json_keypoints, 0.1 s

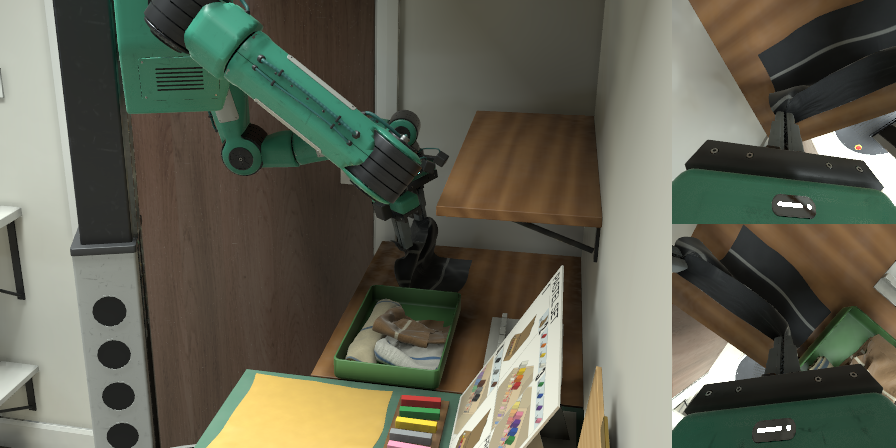R 491 4 916, 25 9 -96, 43 -90 3, 2. L 560 169 915, 20 1 -98, -84 -51 -18, 3. Base. Camera 113 -1744 1629, 12 93 -35, 99 -13 -1
{"right": {"points": [460.5, -7.5, 1031.5, 486.2, 13.7, 915.6, 495.7, -6.5, 916.2]}, "left": {"points": [535.4, 167.8, 1032.3, 550.2, 163.5, 912.8, 569.2, 175.1, 916.8]}, "base": [0.0, 0.0, 0.000]}

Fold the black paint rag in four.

{"right": {"points": [466.6, -15.0, 1028.1, 493.3, 4.8, 912.2, 504.5, -15.4, 913.6]}, "left": {"points": [547.2, 157.5, 1028.9, 561.8, 159.1, 909.2, 582.5, 168.9, 914.2]}, "base": [0.0, 0.1, 0.000]}
